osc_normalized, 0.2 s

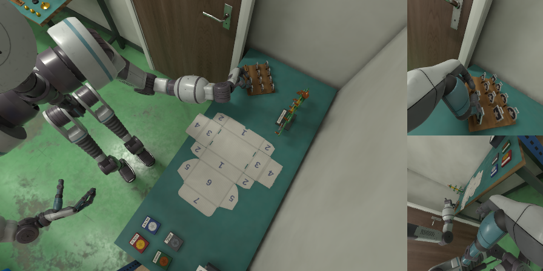R 236 -210 85, -56 83 -3, 81 53 -26, 119, tips 21 -14 152, 30 130 154, 6 130 155. L 349 818 54, 39 68 -62, 87 -50 0, 6, tips 24 -39 133, 26 -77 135, 9 -54 92. Base. Camera 739 139 1183, -26 22 -94, 67 75 0

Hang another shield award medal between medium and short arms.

[0.000, 0.000, 0.000, 0.000, 0.000, 0.000, -1.00, 0.000, 0.000, 0.000, 0.000, 0.000, 0.000, 0.000, 0.000, 0.000, 0.032, 0.049, -0.021, 0.000, 0.000, 0.000, 0.91, 0.000, 0.000, 0.000, 0.000, 0.000, 0.000, 0.000, 0.000, 0.000, 0.000, 0.000, 0.000]
